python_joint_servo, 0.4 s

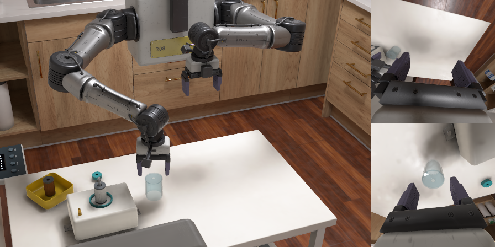R joints 91 40 -103 84 92 -78 -119, 598 -254 103, -1 0 -100, -30 -95 0, 70. L joints 96 11 -82 99 98 -98 89, 446 -44 269, 0 0 -100, 0 100 0, 94. Torso joints 419. Camera 1834 -619 1064, -80 30 -53, 35 94 1
right.servo_j([1.582, 0.695, -1.791, 1.463, 1.604, -1.367, -2.075])
right.gripper.move(0.070)
left.servo_j([1.681, 0.196, -1.430, 1.734, 1.706, -1.713, 1.556])
left.gripper.move(0.094)
torso.move(0.419)

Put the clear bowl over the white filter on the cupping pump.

right.servo_j([1.549, 0.692, -1.793, 1.453, 1.585, -1.340, -2.078])
left.servo_j([1.681, 0.197, -1.430, 1.736, 1.706, -1.712, 1.557])
